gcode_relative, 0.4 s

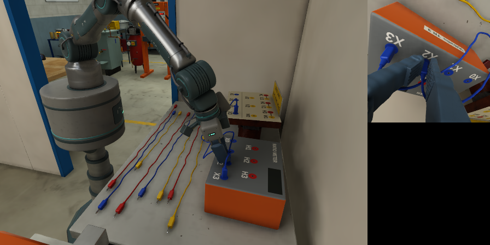R 605 -473 134, 34 7 -94, 4 99 9, 11. Base. Camera 503 -1032 532, -2 89 -46, 100 1 -2

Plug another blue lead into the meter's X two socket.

G91 G1 X-0.2 Y0.3 Z0.5 A-0.1 B0.0 C0.0 S25.7
